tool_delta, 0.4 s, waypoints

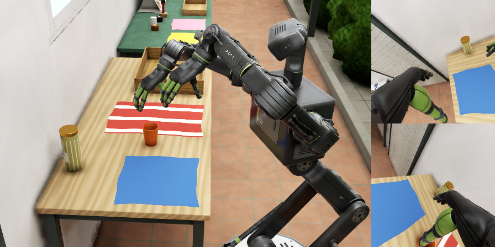R -115 805 1501, 1 100 0, -86 1 -50, 96, tips 15 -12 123, 21 106 124, 4 106 125, -13 107 122, -28 104 102. L -7 653 1262, 0 100 0, 94 0 33, 96, tips 15 12 123, 21 -106 124, 4 -106 125, -13 -107 122, -28 -104 102. Base. Camera 1061, 0 51 86, 100 -1 0

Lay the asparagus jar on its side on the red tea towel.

R500497499500500500500t500500500i500500500m500500500r500500500l500500500 L500504499500500500500 B514519545
